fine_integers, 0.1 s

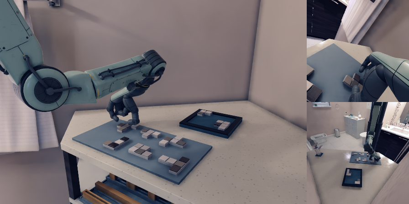R 504 162 27, 0 -1 -100, -32 95 -1, 29, tips 21 23 129, 22 90 131, 8 52 89, -13 48 80. Base. Camera 134 -538 362, 56 77 -31, 81 -59 -1
50401,16208,2713,-5119,30977,-89,2913,2142,2260,12851,2175,8966,13083,820,5200,8919,-1333,4822,7965,0,0,0

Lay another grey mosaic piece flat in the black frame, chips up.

50455,16192,1790,-5111,30981,-91,2958,2134,2254,12850,2170,8978,13087,821,5201,8930,-1335,4876,7933,1,0,-4
